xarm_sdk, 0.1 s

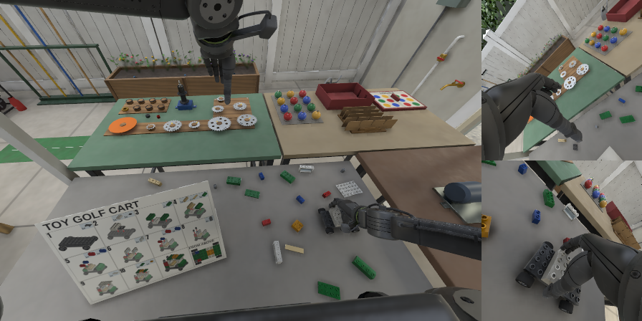R 367 -389 810, -2 -4 -100, 100 -3 -2, 77, tips 13 -5 104, 20 84 105, 5 85 105, -9 34 52, -19 34 48. L 516 -4 1246, 0 0 -100, -100 0 0, 81, tips 13 10 103, 18 -89 104, 3 -90 105, -11 -90 102, -24 -88 86. Base. Head -4 49. Camera 131 -8 1434, 65 -5 -75, -7 -100 0
right.set_servo_cartesian([366.5, -389.0, 809.6, -178.8, 2.1, 88.1])
right.set_gripper_position(811)
right.move_thumb(12.6, -5.3, 104.0)
right.move_index(20.0, 83.9, 105.2)
right.move_middle(5.0, 84.7, 105.1)
right.move_ring(-8.6, 33.7, 52.3)
right.move_little(-18.6, 33.8, 47.8)
left.set_servo_cartesian([515.7, -4.2, 1246.2, 179.9, 0.1, -90.0])
left.set_gripper_position(850)
left.move_thumb(12.7, 10.3, 103.3)
left.move_index(17.7, -89.0, 104.3)
left.move_middle(3.3, -89.5, 105.2)
left.move_ring(-10.5, -90.1, 102.1)
left.move_little(-23.7, -87.9, 85.7)
base.move(0.0, 0.0, 0.0)
head.move(-4.3, 48.8)

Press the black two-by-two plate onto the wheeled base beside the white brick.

right.set_servo_cartesian([366.5, -388.7, 831.7, -178.9, 2.1, 88.2])
right.set_gripper_position(697)
right.move_thumb(12.7, 1.5, 104.0)
right.move_index(20.0, 78.5, 105.2)
right.move_middle(5.0, 79.8, 105.1)
right.move_ring(-8.6, 33.8, 55.3)
right.move_little(-17.9, 33.1, 49.0)
left.set_servo_cartesian([515.8, -4.3, 1245.9, 179.9, 0.1, -90.0])
base.move(-0.1, 0.0, 0.0)
